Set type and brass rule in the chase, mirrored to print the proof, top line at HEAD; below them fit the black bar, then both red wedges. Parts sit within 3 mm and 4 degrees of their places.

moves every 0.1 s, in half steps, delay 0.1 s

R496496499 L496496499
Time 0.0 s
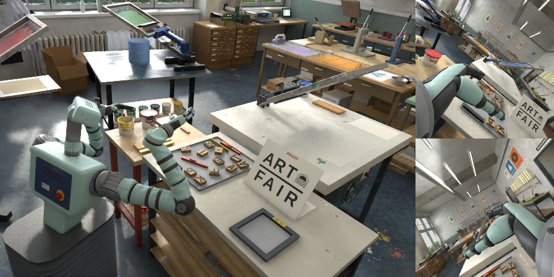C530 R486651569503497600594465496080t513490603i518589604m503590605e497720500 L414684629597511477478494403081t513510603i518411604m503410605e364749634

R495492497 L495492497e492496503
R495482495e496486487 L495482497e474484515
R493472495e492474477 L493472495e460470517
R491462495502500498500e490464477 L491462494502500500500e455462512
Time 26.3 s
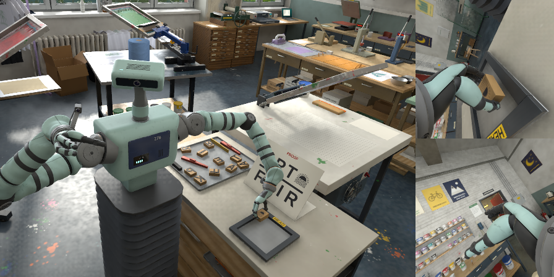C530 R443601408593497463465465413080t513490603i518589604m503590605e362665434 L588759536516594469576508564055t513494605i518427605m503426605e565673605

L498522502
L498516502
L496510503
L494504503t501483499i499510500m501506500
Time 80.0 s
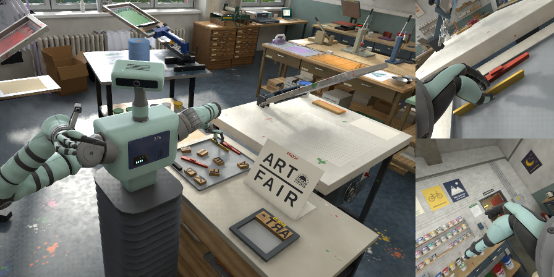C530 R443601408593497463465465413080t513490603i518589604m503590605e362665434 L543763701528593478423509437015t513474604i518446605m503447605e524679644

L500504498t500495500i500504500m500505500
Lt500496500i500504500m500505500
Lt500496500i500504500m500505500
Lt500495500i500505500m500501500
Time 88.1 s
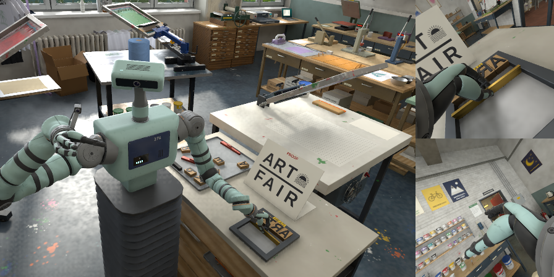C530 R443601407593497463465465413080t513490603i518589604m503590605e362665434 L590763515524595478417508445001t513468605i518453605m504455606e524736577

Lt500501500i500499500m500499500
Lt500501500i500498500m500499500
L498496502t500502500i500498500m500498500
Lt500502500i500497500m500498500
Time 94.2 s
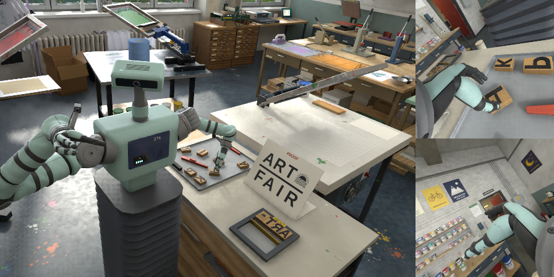C530 R443601408593497463465465413080t513490603i518589604m503590605e362665434 L535754625471596500502501600055t512494604i518427605m504427605e482695644

hold
hold
hold
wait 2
L501496496
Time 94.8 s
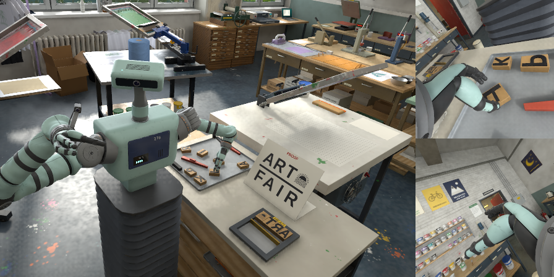C530 R443601408593497463465465413080t513490603i518589604m503590605e362665434 L535755625471596501503500600055t512494604i518427605m504427605e482696644

hold
hold
hold
L500514500
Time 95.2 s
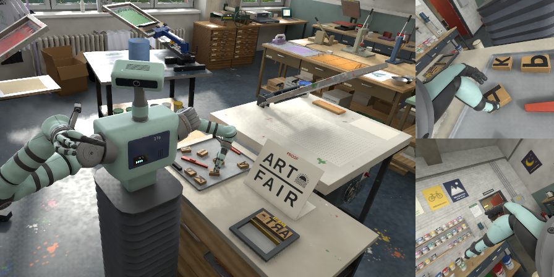C530 R443601408593497463465465413080t513490603i518589604m503590605e362665434 L535755624471596501503500600055t512494604i518427605m504427605e482696644

L500530502
L500534500
L500532498500502498500t500496500i500503500m500503500
L502524498t500494500i500508500m500508500
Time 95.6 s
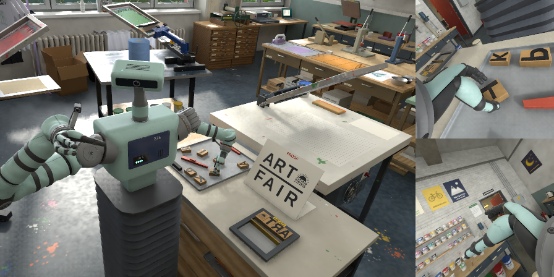C530 R443601408593497463465465413080t513490603i518589604m503590605e362665434 L535762625471596501503500600055t512494604i518427605m504427605e483699642

L502514500500500500500t500494500i500510500m500510500
L500506500t500494500i500505500m500505500
Li500504500m500504500
Lt500495500m500501500
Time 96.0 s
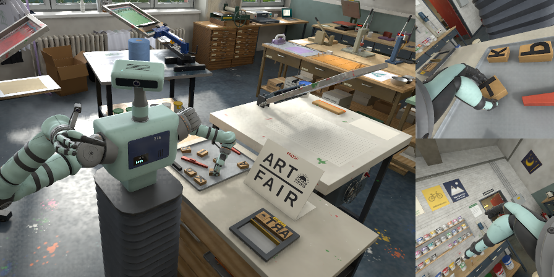C530 R443601408593497463465465413080t513490603i518589604m503590605e362665434 L535765625471596501504500600042t513489604i518435605m504435605e484702640

Lt501488499i500508499m500503500
Lt501480497i500512498m500505499
Lt502479496i499513497m500506498
Lt502478496i499515497m500508498
L502490500m500509498
L502480500m500508498
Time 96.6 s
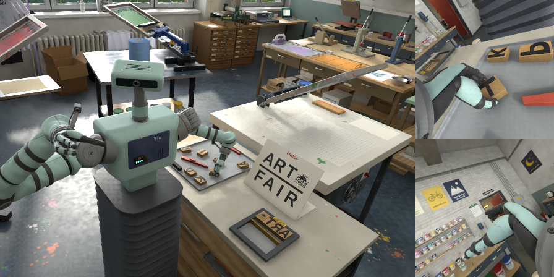C530 R443601408593497463465465413080t513490603i518589604m503590605e362665434 L535765625471596501504500600039t513487605i517436605m504436605e484702640

L500468498i500514497
L501460496t501480496i500513498
L506464487498498500500t501481497i500512498m500506499
L512470474496494501500t501482497e502496502
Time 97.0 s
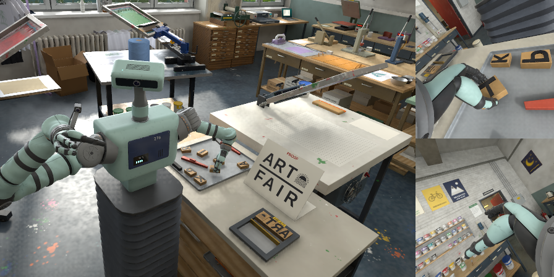C530 R443601408593497463464465413080t513490603i518589604m503590605e362665434 L535757623471596500503501600039t513487605i518436606m504436605e483697643

L523476449494490501500
L534478427492486499500t501483497i499511498
L538480414490484500500t501484497
L538484408490484500500t501485497i500510498m500506499e520532484
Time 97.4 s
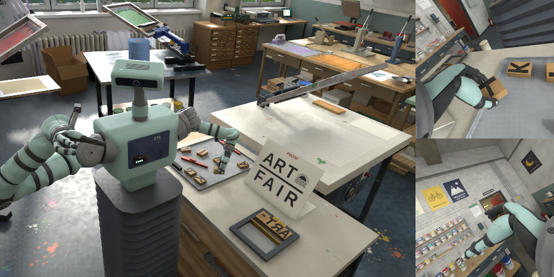C530 R443601408593497463465465413080t513490603i518589604m503590605e362665434 L541753611471596494495505600039t513488605i518436606m504436605e484698642

L540486408492482499500e521538480
L540486408492482499500e524540477
L538488408491482497500t501483497
L538490408493482497500t501482497i499511498
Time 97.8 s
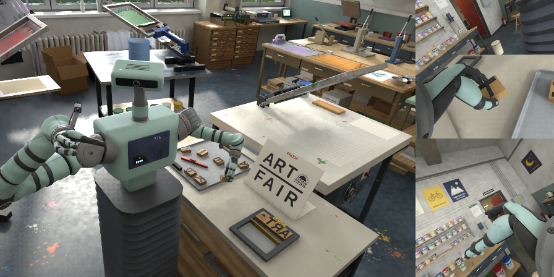C530 R443601408593497463465465413080t513490603i518589604m503590605e362665434 L550750590473595485482511598039t513488604i518437605m504436605e490706639

L540492408496482499500
L542494405496482499500e538542463
L540494406498482498500e539544458
L540494406500482498500e543540456
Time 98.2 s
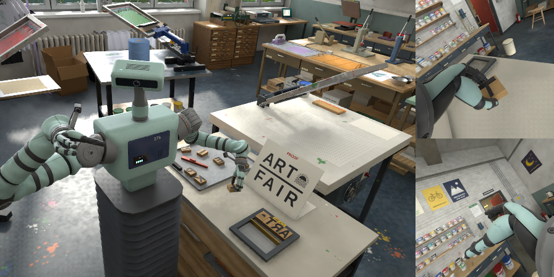C530 R443601408593497463465465413080t513490603i518589604m503590605e362665434 L559749569476595479470514594039t512488604i517437605m503436605e498714632

L540496406500482498500e549538453
L540496406502482500500e550534450
L540498406502482502500e553532444
L540500408504482501500e554530440
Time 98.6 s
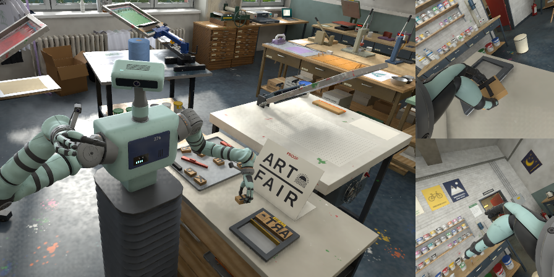C530 R443601408593497463465465413080t513490603i518589604m503590605e362665434 L568749548478595477457512590039t512488604i517437605m503436605e509722622

L540502408504482501500e555526433
L540504406506482501500e554524427
L540506406507482503500e553520420
L538508408507484503500e548516416
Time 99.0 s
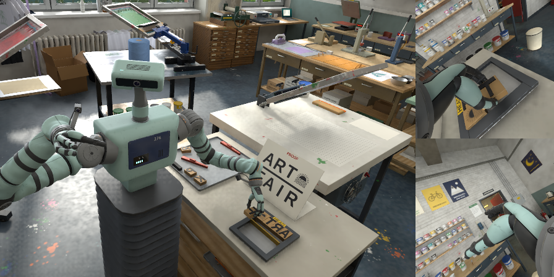C530 R443601408593497463465465413080t513490603i518589604m503590605e362665434 L577750527479595478446507584039t512488604i517437605m503436605e522728607

L535510412507484503500e542510417
L533514423507484503500e533506423
L523516445504490501500e518506442
L512518467502494500500
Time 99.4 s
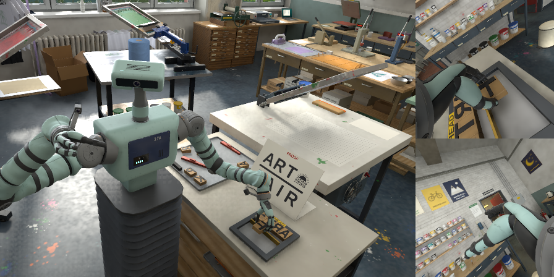C530 R443601407593497463465465413080t513490603i518589604m503590605e362665434 L585753509478596481437501577039t512488604i517437605m503436605e532730590

L506510487
hold
hold
hold
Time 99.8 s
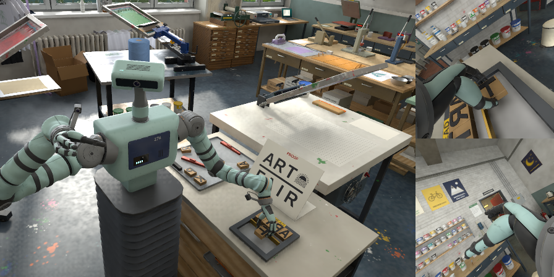C530 R443601408593497463465465413080t513490603i518589604m503590605e362665434 L586755506478596481435501576039t512488604i517437605m503436605e533731585

hold
hold
hold
L499496504
hold
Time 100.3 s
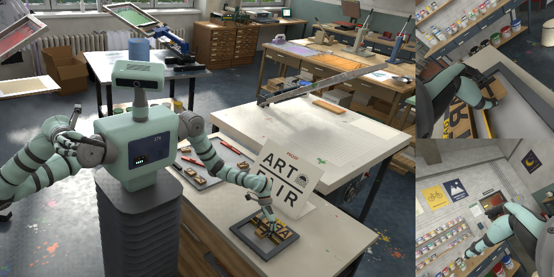C530 R443601407593497463465465413080t513490603i518589604m503590605e362665434 L586756506478596481435501576039t512488604i517437605m503436605e532731585

hold
L498498502
hold
L498502500502500502500
L498510498
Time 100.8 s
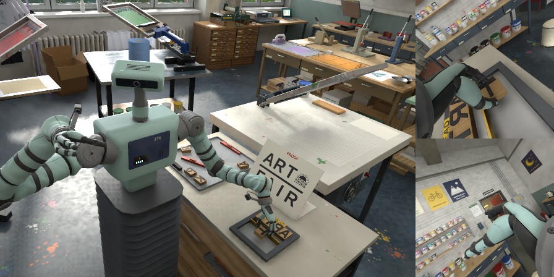C530 R443601407593497463465465413080t513490603i518589604m503590605e362665434 L586756506478596481435500576039t512488604i517437605m503436605e532731585

L498518498502500500500
L498522500
L500522502
L501520504
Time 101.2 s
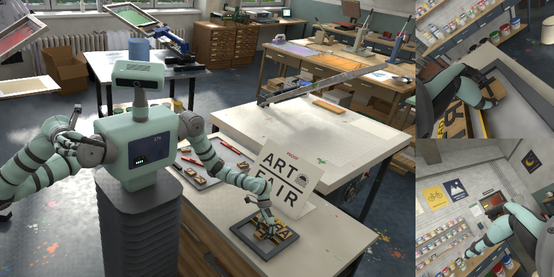C530 R443601407593497463465465413080t513490603i518589604m503590605e362665434 L585760506478596482435499576039t512488604i517437605m503436605e532732584

L503514508
L508506511
L512500510
L512498512
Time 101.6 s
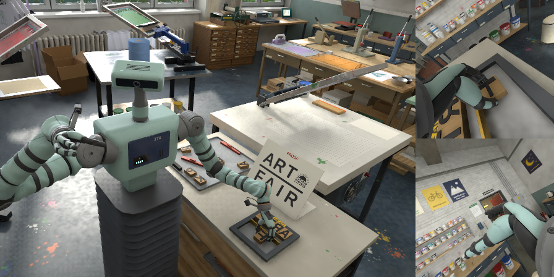C530 R443601407593497463465465413080t513490603i518589604m503590605e362665434 L586764507478596482435499576039t512488604i517437605m503436605e531732584

L512496512
L512496512
L512496512
L512498510
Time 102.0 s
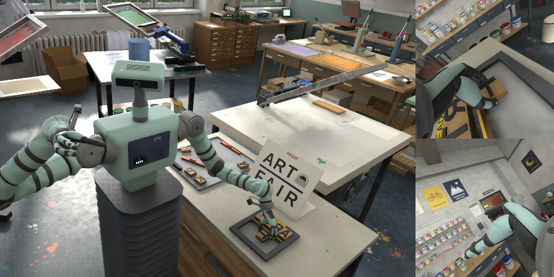C530 R443601407593497463465465413080t513490603i518589604m503590605e362665434 L589764509478596482435499576039t513488604i517437605m503436605e532731585

L512498510
L514496510
L517496503
L519496491t500482497i500510498m500506498
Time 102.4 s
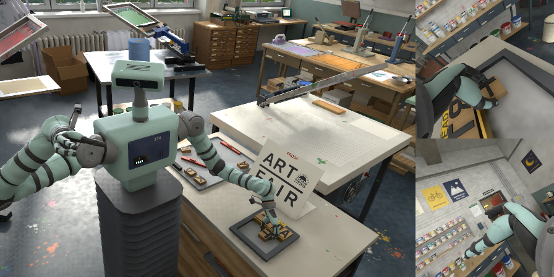C530 R443601407593497463465465413080t513490603i518589604m503590605e362665434 L593764511478596482435499576039t513488604i517437605m503436605e535730585

L517496481
L517498481
L512500486t500491499i500505499m500503499
Lt501500500i499500500m500500501
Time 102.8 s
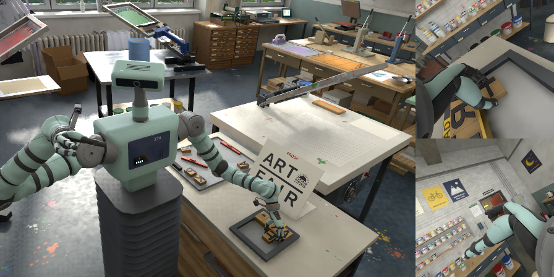C530 R443601407593497463465465413080t513490603i518589604m503590605e362665434 L597764507478596482435499576039t512488604i518437605m503436605e538728581

L500496502t501501500i500499500m500499500
Lt501501500i500498500m500498500
Lt500502500i500498500m500498500
Lt500503500i500497500m500497500
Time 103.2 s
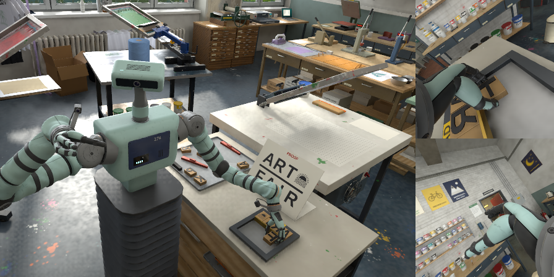C530 R443601408593497463465465413080t513490603i518589604m503590605e362665434 L597764507478596482435499576043t513490604i517435605m503435605e538728581

Lt500504500i500495500m500495500
Lt500502500
hold
hold
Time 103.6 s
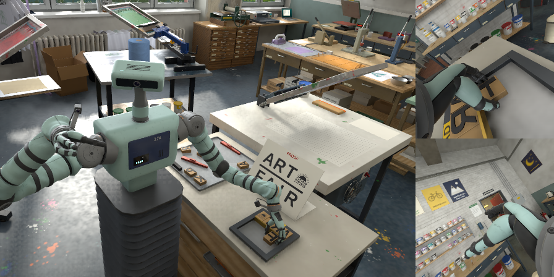C530 R443601408593497463465465413080t513490603i518589604m503590605e362665434 L597764507478596482435499576051t512493604i518429605m503430605e538728581

hold
Lm500499500
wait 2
L498496502493500497500m500498500
L497494505484500491500
L495494505479500483500m500499500e462520515
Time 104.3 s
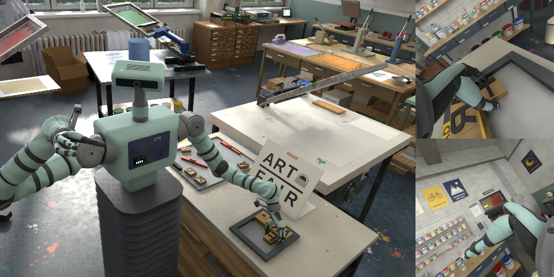C530 R443601407593497463465465413080t513490603i518589604m503590605e362665434 L597764507481595477435506576052t512493604i518429605m503428605e536729582

L495492505476500482500m500501500
L500494502483500487500
L507496495493498493500
L510498488
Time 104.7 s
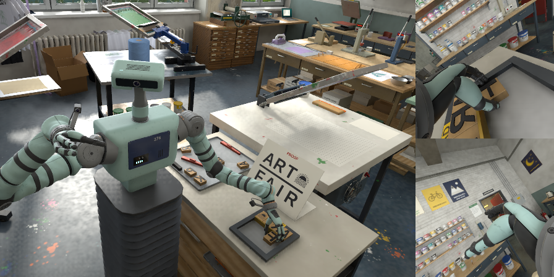C530 R443601408593497463465465413080t513490603i518589604m503590605e362665434 L597763506491594466436521574052t512493604i518429605m503429605e531732584

L514498485t500499500
L514498487
L510496490
L508498490m500495501
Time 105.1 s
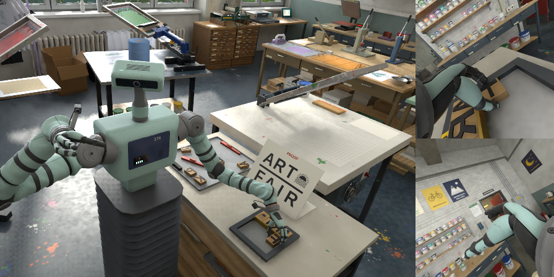C530 R443601407593497463465465413080t513490603i518589604m503590605e362665434 L600763503491593466436521574050t512493604i518429605m504432605e533731581

L507498495
L504498499m500499500
hold
hold
L496490503
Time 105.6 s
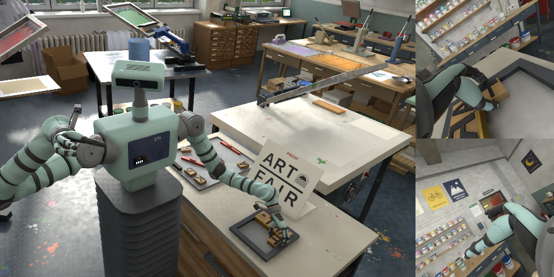C530 R443601407593497463465465413080t513490603i518589604m503590605e362665434 L601763502491593466436521574052t513493604i518429605m504429605e534731579

L495482505
L497472507
L495464505t500503500i500497500m500497500
L473468511498498500500t500508500i500491500m500492500
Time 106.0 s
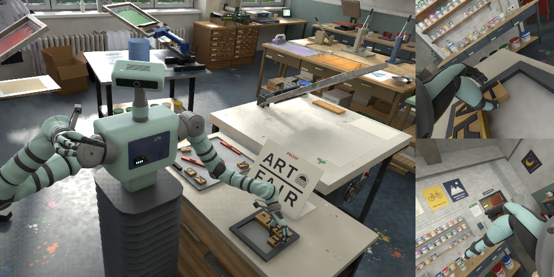C530 R443601407593497463465465413080t513490603i518589604m503590605e362665434 L601760502491594466436521574051t513493604i518429605m504429605e534731581

L451476521498494502500t500510500i500490500m500491500e460516525
L436480540498488502500m500493500e440522537
L425482560499484504500e424520552
L423484572499480504500e415516558
